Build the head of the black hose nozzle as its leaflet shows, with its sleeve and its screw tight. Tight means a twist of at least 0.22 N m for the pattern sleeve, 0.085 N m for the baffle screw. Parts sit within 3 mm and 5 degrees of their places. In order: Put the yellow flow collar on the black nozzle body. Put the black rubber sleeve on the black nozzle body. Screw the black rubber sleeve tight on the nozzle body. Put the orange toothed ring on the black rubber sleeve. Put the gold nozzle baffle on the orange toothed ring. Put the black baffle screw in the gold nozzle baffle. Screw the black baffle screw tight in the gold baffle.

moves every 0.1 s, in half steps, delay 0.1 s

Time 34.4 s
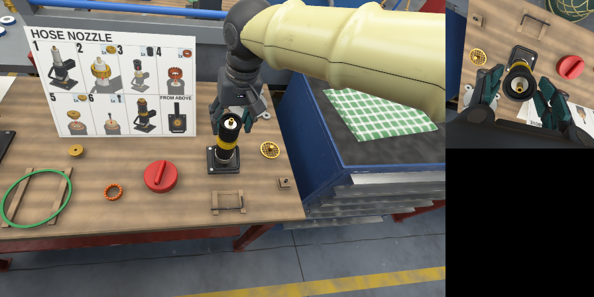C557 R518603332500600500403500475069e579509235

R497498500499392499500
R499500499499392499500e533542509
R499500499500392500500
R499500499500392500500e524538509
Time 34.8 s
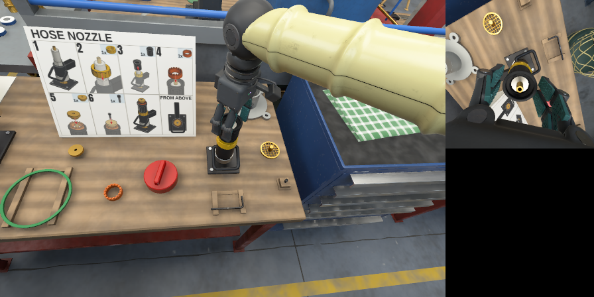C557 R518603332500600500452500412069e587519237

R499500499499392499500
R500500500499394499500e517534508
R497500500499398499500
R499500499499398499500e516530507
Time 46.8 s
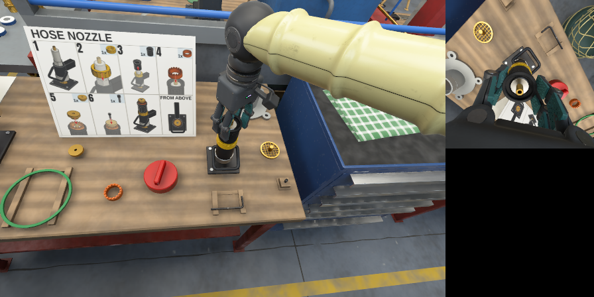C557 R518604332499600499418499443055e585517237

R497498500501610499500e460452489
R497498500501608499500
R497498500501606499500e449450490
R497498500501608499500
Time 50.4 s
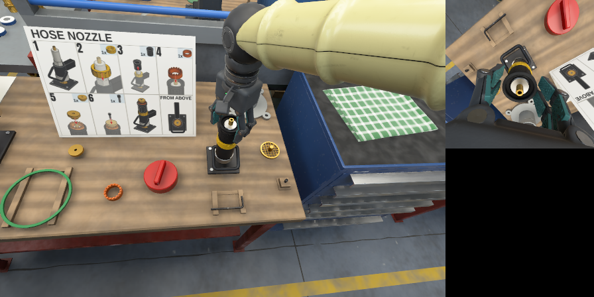C557 R518605332500600500421500562068e567498234

R497500500499392501500e555552509
R496500499497394500500e550552509
R499500499499392499500
R500500500499392499500e538546509
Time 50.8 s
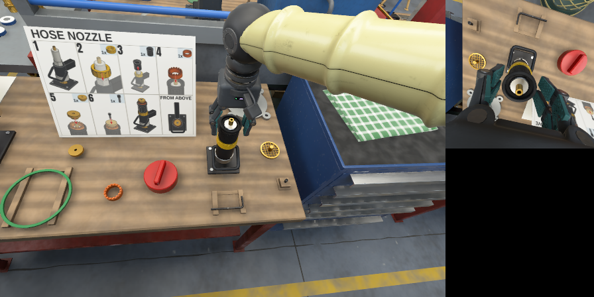C557 R518605332500600500401500485068e579510236

R499498499500392500500
R497500500500392500500e531542508
R499500499499392499500
R497500500499394499500e523538508
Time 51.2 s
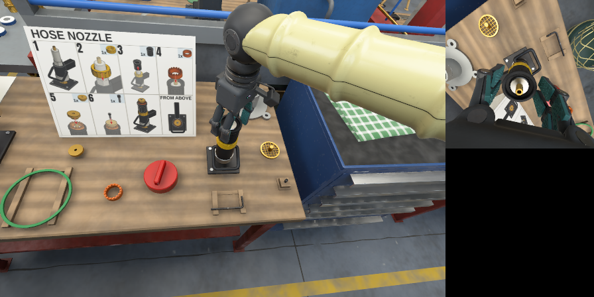C557 R518605332500600500444500417068e587519238

R497500500499396499500
R500500500499396499500e520534508
R499500499500396500500
R499500499500398500500
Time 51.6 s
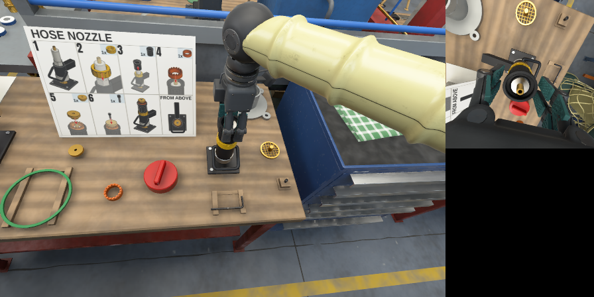C557 R518605333500600500520500402068e591527240

R499498499499398499500e513528507
R497498500499396499500
R499500499500396500500
R499500499500398500500e510522504
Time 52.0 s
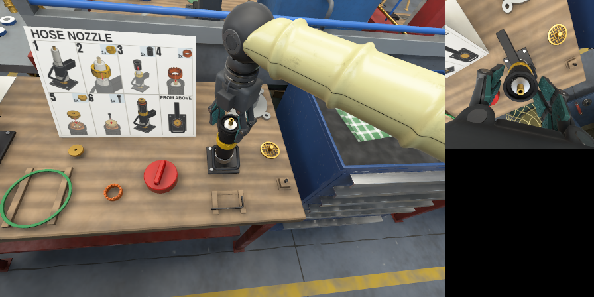C557 R518605332500600500583500445068e594533241

R499498499499398499500
R497500500499398499500e510528507
R497500500500398500500
R501502499500402500500
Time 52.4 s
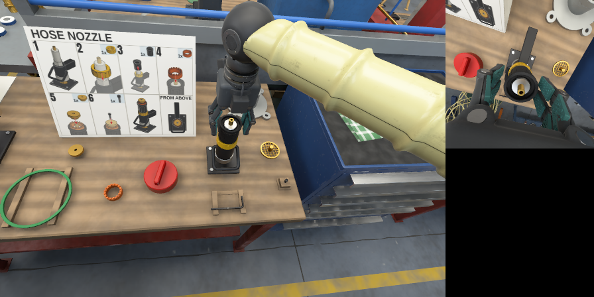C557 R518605332500600500598500519068e596538242

R499498499500436500500
R497498500500476500500
hold
R499500499
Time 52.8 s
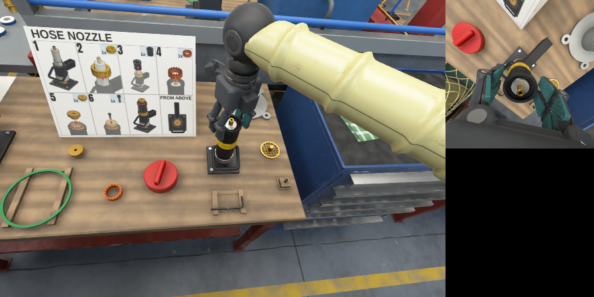C557 R518605333500600500583500555068e597540243

hold
hold
R499498499500500500481
hold
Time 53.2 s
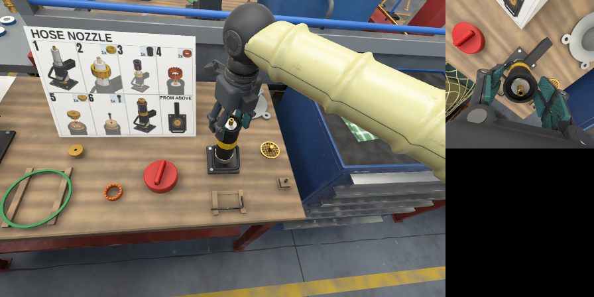C557 R518605332499600500584501555068e597540243

hold
R497500497
hold
R497500497500502500500
R497500497500512500500
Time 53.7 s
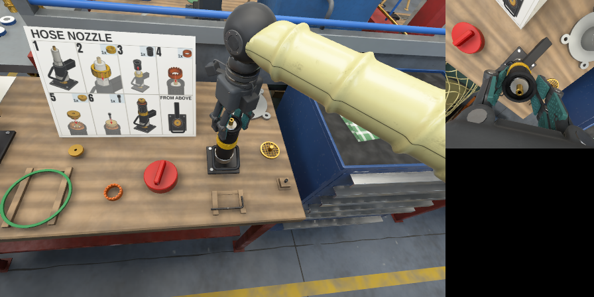C557 R518605333499600500584500555056e597540242

R497500497500534500500
R496500499500546500500e497494500
R496500499500542500500
R496500499500532500500
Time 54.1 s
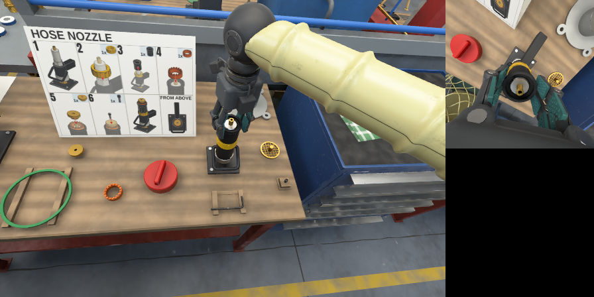C557 R518605332500600500594500535056e597539242

hold
hold
R496500499500506500515
R496500499500506500510
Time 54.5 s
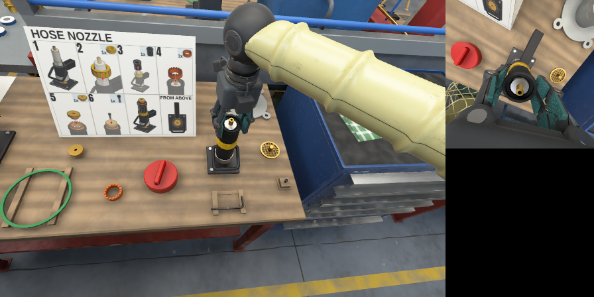C557 R518605332500600500596500527055e596539242

hold
hold
R499494499
R496472499504500501500
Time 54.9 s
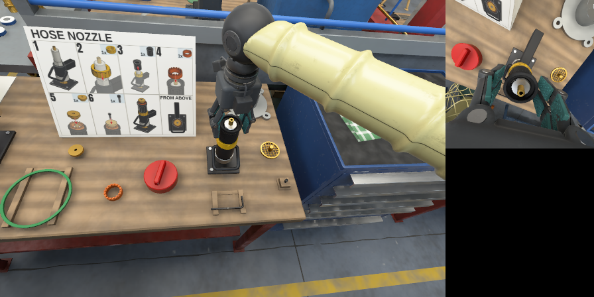C557 R518605332500600500597500525066e596538242

R487446496507498501500
R460436484510496504500e498482490
R427442472513494504500e491478494
R409472465513492504500e484478502
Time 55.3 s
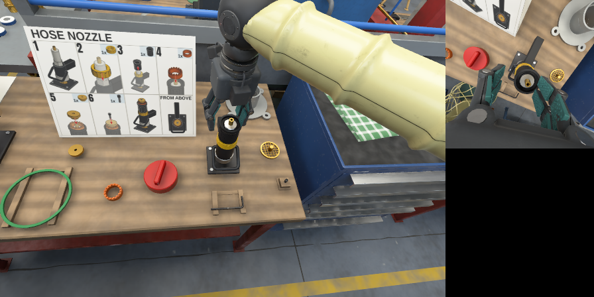C557 R512594330497600506596501527066e596536240

R402504464513492504500e479482510
R402528464511494505500
R403536462509494506500
R403540462509494506500
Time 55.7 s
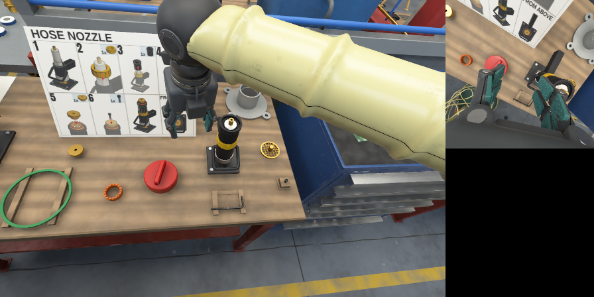C557 R491596322495599515595500532066e591531242

R403540462510496504500e462488528
R405540463510496504500
R405542463509494506500
R403542462509494506500e445482533
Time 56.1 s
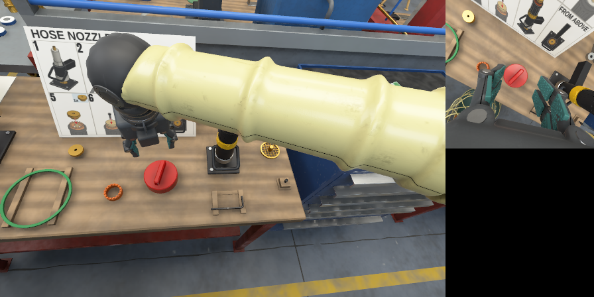C557 R471604315492597522594500535066e582527248

R405544463509494506500e441486538
R409552465510494507500e438490538
R417562468511494505500e436494538
R432578473511494505500e441506541
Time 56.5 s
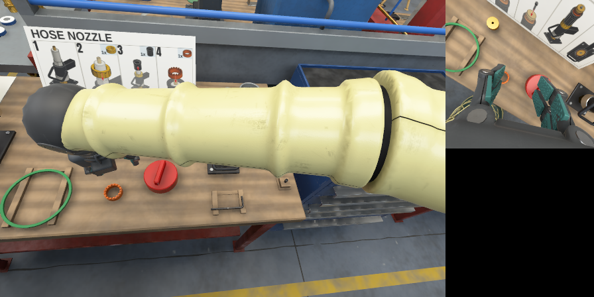C557 R451614307488595529592500539066e568523256

R446588478511494505500e450516540
R469580486509496506500
R487562493504496504500
R497534497
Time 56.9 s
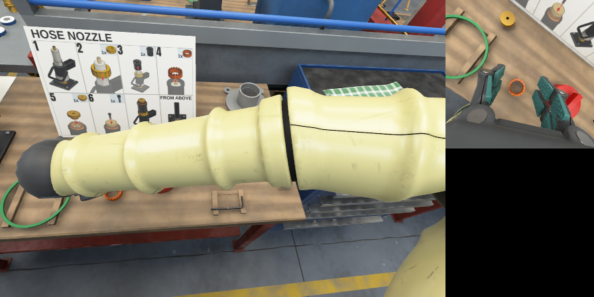C557 R441631303484592535591500542066e557525264

hold
hold
hold
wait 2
R500500503
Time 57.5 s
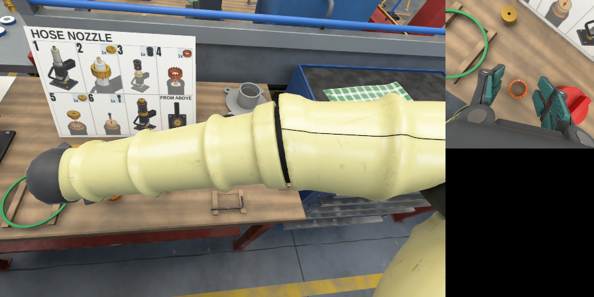C557 R441634303483592535590500543066e556526266

hold
R500502500
hold
hold
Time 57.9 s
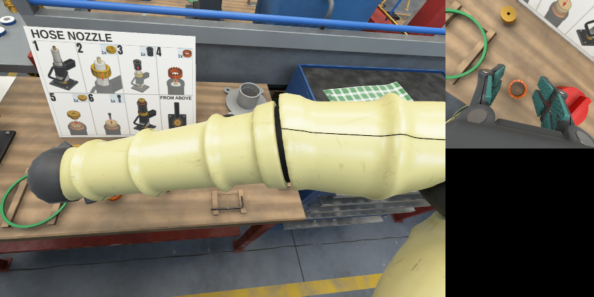C557 R441634303483592535590500543066e556526266

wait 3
R503518500
R507536501501500499500e499520513
R506538503
R501528501
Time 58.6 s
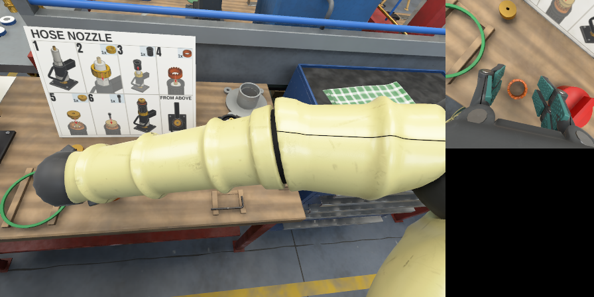C557 R442638303484592535590500543066e556528267

hold
R499502499
hold
hold
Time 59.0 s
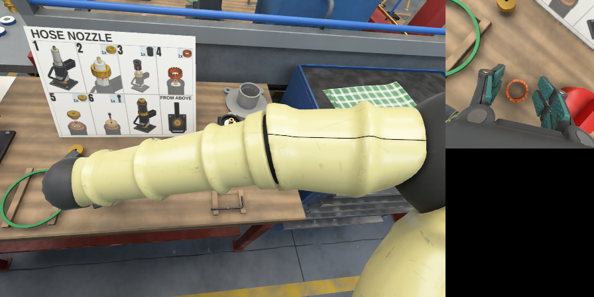C557 R442642304484592535590499543066e555530268

hold
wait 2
R500500500500500500460
R500500500500500500460
R500500500500500500460
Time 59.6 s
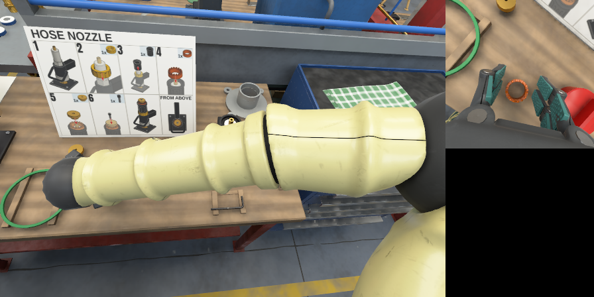C557 R442642304484592535590500543056e555530268

R500498500500500500460
R499498499500500500490
R499500499500500500490
R499500499500500500490
R500500500
hold
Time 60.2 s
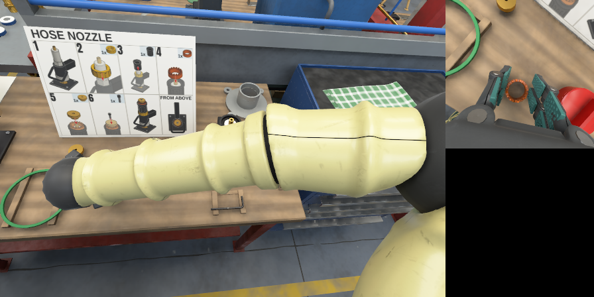C557 R442642304484592535590500543044e555530268

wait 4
R506472503500504500500
R517444505500510500500e524478476
R536424512500516500500e543476464
R554422522500518500500e554476455
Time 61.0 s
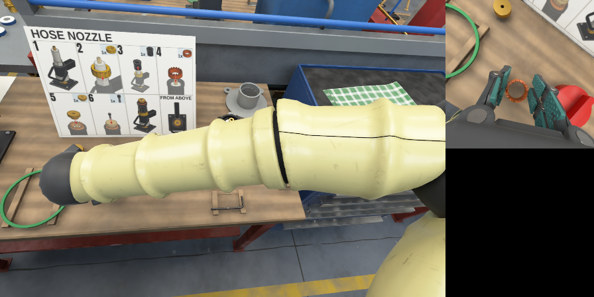C557 R444636304485592536592500539044e557528266

R568428530500520500500e560480452
R576434531501524499500e559488454
R581440531501522499500e559496454
R584444534500520497500e559500454
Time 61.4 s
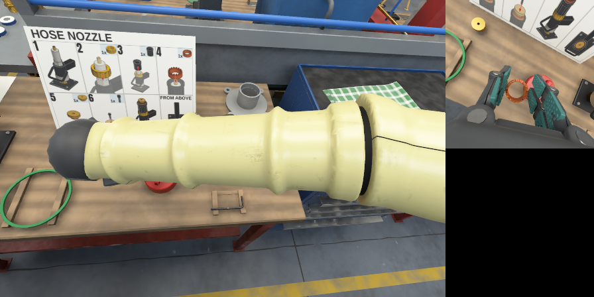C557 R458620310490592538597500525044e570524256

R585446535499520499500e556504457
R585448535500520500500e552506458
R585448535501520499500e550506460
R585448535500520497500e545508462
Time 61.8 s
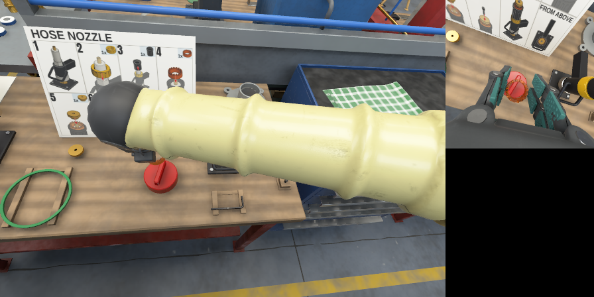C557 R476608317495592539599501511044e584525246

R585448535500520497500e540508464
R585448535501520499500e536508465
R585446535501520499500e532508467
R585448535501522499500e528508471
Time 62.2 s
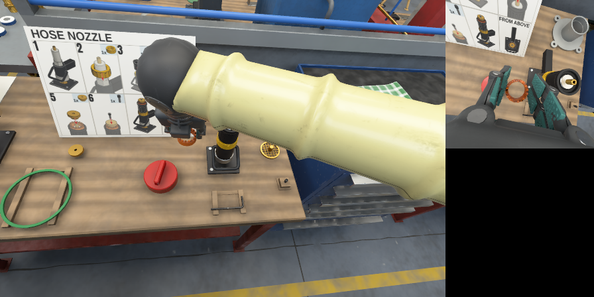C557 R495597325501592539600500497044e593527237

R587456537500524497500e524506476
R585466535500526497500e518506481
R566490527500522497500
R540512516501514499500
